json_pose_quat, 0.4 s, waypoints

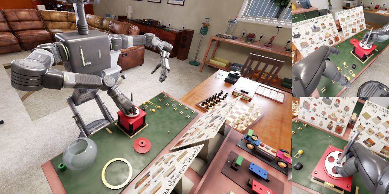R 473 -11 129, 0 35 -94, 100 0 0, 15, tips 16 25 124, 16 65 125, 7 45 62, -10 43 56, -22 42 51. L 412 272 241, -18 -51 -84, -94 34 0, 96, tips 15 12 123, 23 -106 124, 6 -107 125, -10 -40 67, -22 -38 63. Base. Camera 918 -409 680, -53 61 -59, 72 69 7
{"right": {"position": [0.473, -0.011, 0.129], "rotation": [0.124, -0.696, -0.696, -0.125], "gripper": 0.015, "thumb": [0.016, 0.025, 0.124], "index": [0.016, 0.065, 0.125], "middle": [0.007, 0.045, 0.062], "ring": [-0.010, 0.043, 0.056], "little": [-0.022, 0.042, 0.051]}, "left": {"position": [0.412, 0.272, 0.241], "rotation": [0.231, 0.552, -0.784, 0.163], "gripper": 0.096, "thumb": [0.015, 0.012, 0.123], "index": [0.023, -0.106, 0.124], "middle": [0.006, -0.107, 0.125], "ring": [-0.010, -0.040, 0.067], "little": [-0.022, -0.038, 0.063]}, "base": [0.000, 0.000, 0.000]}

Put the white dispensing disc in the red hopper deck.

{"right": {"position": [0.473, -0.011, 0.128], "rotation": [0.124, -0.695, -0.698, -0.120], "gripper": 0.016, "thumb": [0.015, 0.025, 0.124], "index": [0.015, 0.066, 0.126], "middle": [0.007, 0.044, 0.063], "ring": [-0.010, 0.042, 0.056]}, "left": {"position": [0.420, 0.270, 0.223], "rotation": [0.208, 0.557, -0.791, 0.146], "gripper": 0.074, "thumb": [0.015, -0.003, 0.124], "index": [0.024, -0.087, 0.125], "middle": [0.006, -0.090, 0.125], "little": [-0.021, -0.039, 0.060]}, "base": [0.000, 0.000, -0.001]}
